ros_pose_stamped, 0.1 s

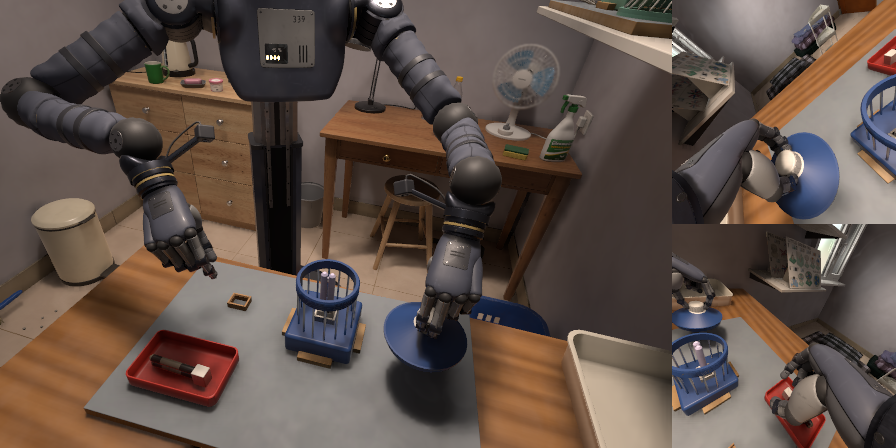R 521 -203 209, 10 37 -92, 99 0 10, 17, tips 15 24 124, 15 70 125, 7 43 74, -10 41 66, -22 39 59. L 678 121 170, 1 0 -100, -81 58 0, 30, tips 15 -23 124, 24 -69 125, 7 -69 125, -10 -42 56, -22 -41 51. Base. Camera 1008 -162 614, -78 27 -57, 29 96 6
right_pose: {position: {x: 0.5210, y: -0.2030, z: 0.2088}, orientation: {x: -0.685, y: -0.701, z: -0.170, w: 0.098}}
right_gripper: {position: 0.0172}
right_thumb: {thumb_x: 0.0153, thumb_y: 0.0242, thumb_z: 0.1240}
right_index: {index_x: 0.0152, index_y: 0.0696, index_z: 0.1251}
right_middle: {middle_x: 0.0066, middle_y: 0.0432, middle_z: 0.0736}
right_ring: {ring_x: -0.0102, ring_y: 0.0406, ring_z: 0.0660}
right_little: {little_x: -0.0215, little_y: 0.0386, little_z: 0.0593}
left_pose: {position: {x: 0.6778, y: 0.1209, z: 0.1704}, orientation: {x: -0.456, y: 0.890, z: -0.001, w: 0.003}}
left_gripper: {position: 0.0302}
left_thumb: {thumb_x: 0.0153, thumb_y: -0.0234, thumb_z: 0.1240}
left_index: {index_x: 0.0243, index_y: -0.0687, index_z: 0.1254}
left_middle: {middle_x: 0.0066, middle_y: -0.0687, middle_z: 0.1250}
left_ring: {ring_x: -0.0102, ring_y: -0.0423, ring_z: 0.0564}
left_little: {little_x: -0.0216, little_y: -0.0413, little_z: 0.0511}
base: {forward: 0.0000, left: 0.0000, turn_left: 0.000}

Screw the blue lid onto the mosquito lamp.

right_pose: {position: {x: 0.5213, y: -0.2030, z: 0.2089}, orientation: {x: -0.685, y: -0.701, z: -0.170, w: 0.098}}
right_gripper: {position: 0.0167}
right_thumb: {thumb_x: 0.0153, thumb_y: 0.0243, thumb_z: 0.1240}
right_index: {index_x: 0.0149, index_y: 0.0693, index_z: 0.1248}
right_middle: {middle_x: 0.0066, middle_y: 0.0433, middle_z: 0.0736}
right_ring: {ring_x: -0.0103, ring_y: 0.0404, ring_z: 0.0658}
right_little: {little_x: -0.0207, little_y: 0.0388, little_z: 0.0589}
left_pose: {position: {x: 0.6652, y: 0.1075, z: 0.2202}, orientation: {x: -0.518, y: 0.856, z: 0.000, w: 0.001}}
left_gripper: {position: 0.0154}
left_thumb: {thumb_x: 0.0167, thumb_y: -0.0419, thumb_z: 0.1188}
left_index: {index_x: 0.0228, index_y: -0.0592, index_z: 0.1230}
left_middle: {middle_x: 0.0063, middle_y: -0.0590, middle_z: 0.1218}
left_ring: {ring_x: -0.0102, ring_y: -0.0428, ring_z: 0.0558}
left_little: {little_x: -0.0211, little_y: -0.0409, little_z: 0.0515}
base: {forward: 0.0002, left: 0.0000, turn_left: 0.000}
